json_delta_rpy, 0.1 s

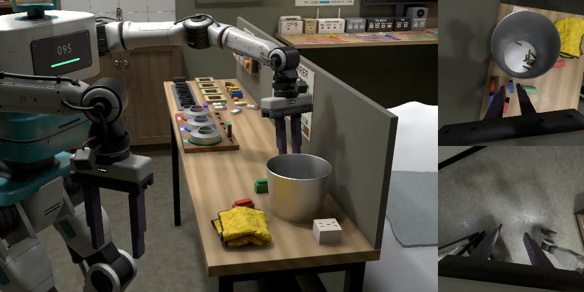R 549 -347 128, 0 0 -100, -100 -9 0, 70. L 664 231 91, 14 -11 -98, -59 -81 0, 30. Base. Camera 1042 -943 606, -42 83 -36, 90 45 0

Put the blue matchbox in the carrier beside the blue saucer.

{"left": {"position": {"x": 0.1, "y": 0.0, "z": -6.5}}}
